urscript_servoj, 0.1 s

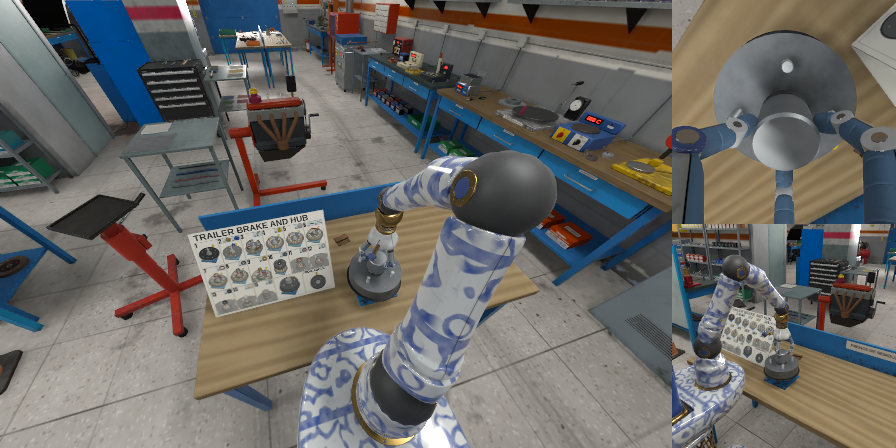R joints 52 20 38 122 -17 43 -19, 411 -122 994, 0 0 -100, 96 27 0, 56, tips 0 -35 146, 33 19 146, -30 18 146. Torso joints 590. Base. Head -15 46. Camera 18 130 1616, 67 -18 -72, -26 -97 0
servoj([0.9105, 0.3473, 0.6573, 2.1311, -0.3024, 0.7548, -0.3301])
rq_move(155)
set_thumb([0.000, -0.035, 0.146])
set_index([0.033, 0.019, 0.146])
set_middle([-0.030, 0.018, 0.146])
set_torso([0.590])
set_base([0.000, 0.000, 0.0000])
set_head([-0.2597, 0.7992])

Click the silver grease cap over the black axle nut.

servoj([0.9091, 0.3470, 0.6567, 2.1306, -0.3021, 0.7554, -0.3293])
rq_move(154)
set_thumb([0.000, -0.036, 0.146])
set_index([0.034, 0.019, 0.146])
set_middle([-0.031, 0.018, 0.146])
